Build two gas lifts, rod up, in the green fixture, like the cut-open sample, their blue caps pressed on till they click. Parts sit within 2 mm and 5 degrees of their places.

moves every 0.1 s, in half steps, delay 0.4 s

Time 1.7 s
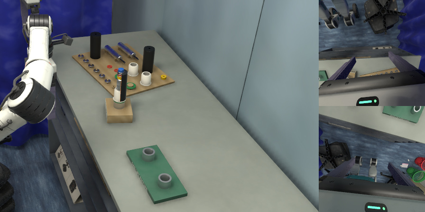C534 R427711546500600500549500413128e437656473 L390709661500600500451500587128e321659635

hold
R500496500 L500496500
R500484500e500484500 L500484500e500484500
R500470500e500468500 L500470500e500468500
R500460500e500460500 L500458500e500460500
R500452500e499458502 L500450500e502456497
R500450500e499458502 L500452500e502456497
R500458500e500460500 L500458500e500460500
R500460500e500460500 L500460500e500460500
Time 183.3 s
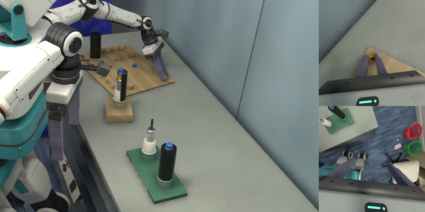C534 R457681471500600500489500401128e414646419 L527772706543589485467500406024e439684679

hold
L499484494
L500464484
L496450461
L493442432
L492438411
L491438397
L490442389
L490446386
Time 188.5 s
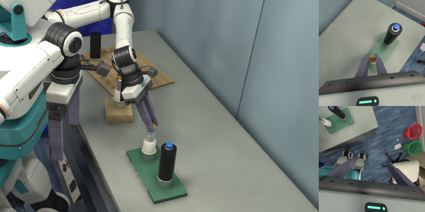C534 R457681471500600500489500401128e414646419 L513738566543589485465501406024e473666650

hold
L500480500
L499458502e492476507
L497432510e483464515
L491416524e473462524
L483424553e454476550
L475446585500498500500e431494575
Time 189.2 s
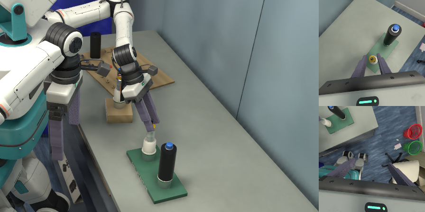C534 R457681471500600500489500401128e414646419 L513734566543589485465500406039e472664650

L473474609
L479496622
L485508627
L489514628502498501500
L490518626
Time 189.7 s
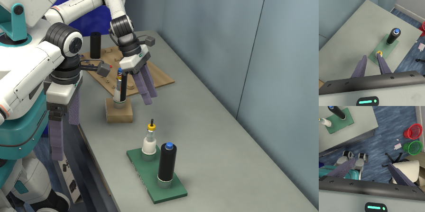C534 R457682471500600500489500401128e414646419 L509718581543589484466500406039e462659661

L492518627502498501500
L489518628502496501500
L485516627
L476516625e408544503
L466516622501498498500
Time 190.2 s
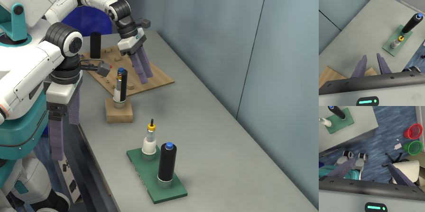C534 R457681471500600500489500401128e414647419 L505720616543589484466500406039e431673682

L454514617
L441512614502498501500
L430510605e418536477
L421510598502498501500e425536472
L416510594e430532469
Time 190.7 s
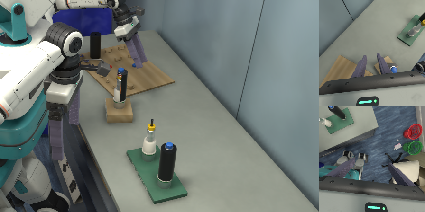C534 R457681471500600500489500401128e414646419 L496725654544589485469499405039e397687684

L411510590502498501500e434526467
L410512589502498501500e444522467
L409514591502498501500e454516471
L413516592502498501500e463508475
L417524593e474506481
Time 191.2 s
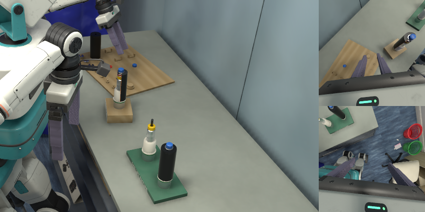C534 R457682471500600500489500401128e414646419 L474728682544589486470499405039e376696676

L428544591
L441564586502498501500
L457590568e499516494
L474606548e507526495
L487606528e508530493
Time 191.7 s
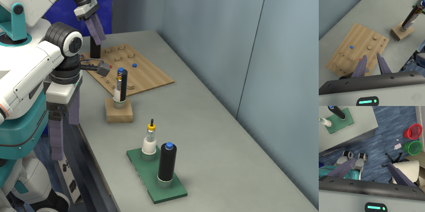C534 R457681471500600500489500401128e414646419 L452733705544589486471500404039e368699670

L494592513e508530491
L499566504e505524491
L502542501
L500522500
L500510500
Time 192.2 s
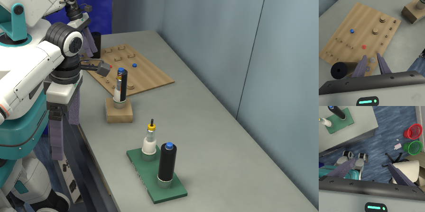C534 R457681471500600500489500401128e414646419 L443761719544589487472499404039e369706668

hold
hold
hold
L500508500
L500518500
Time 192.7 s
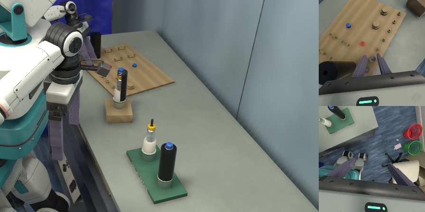C534 R457681471500600500489500401128e414646419 L443768719544589487472500404039e369708667

L498520499
L498514499
L500506500
hold
hold
L500500500500500500479
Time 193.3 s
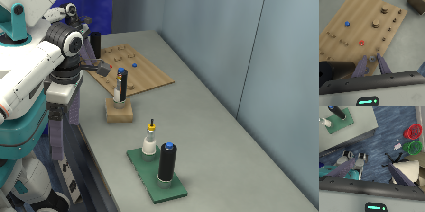C534 R457681471500600500489500401128e414646419 L443771719544589487472500404039e369709667

hold
hold
hold
hold
hold
L500500500500500500492
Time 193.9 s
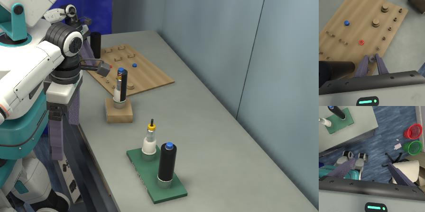C534 R457681471500600500489500401128e414646419 L443771719544589487472500404026e369709667

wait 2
L500490500
L500478500
L503462497
L506450489e493488502
L517434470e490488500
L530420450500502500500e487486497
L545420431e492486501
